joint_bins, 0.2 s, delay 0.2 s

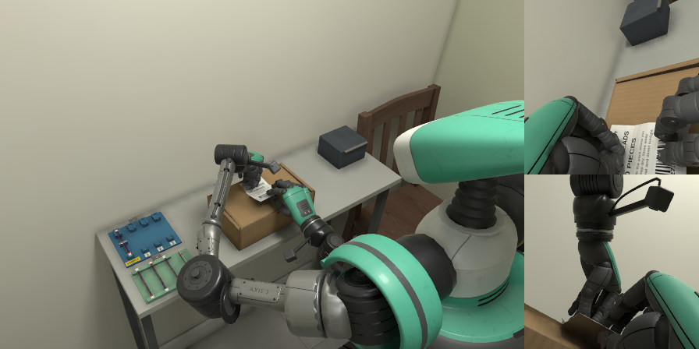R joints 17 4 -54 104 -85 -54 83, 515 67 932, 91 4 -41, 41 -4 91, 0, tips 15 39 124, 21 52 126, 4 53 124, -12 49 121, -27 50 109. L joints 72 39 -59 90 76 -61 -11, 590 77 920, 5 -6 -100, -59 80 -8, 0, tips 15 -43 124, 21 -52 125, 4 -49 125, -13 -51 122, -27 -53 109. Torso joints 226. Base. Camera -170 584 1731, 62 -44 -65, -56 -83 2

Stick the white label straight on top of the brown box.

128 128 128 128 128 128 128 35 128 123 128 128 133 128 128 132 129 128 135 128 128 133 128 128 128 128 128 128 128 128 0 128 128 128 128 128 128 128 128 128 128 128 128 128 128 128 128 128 128 128
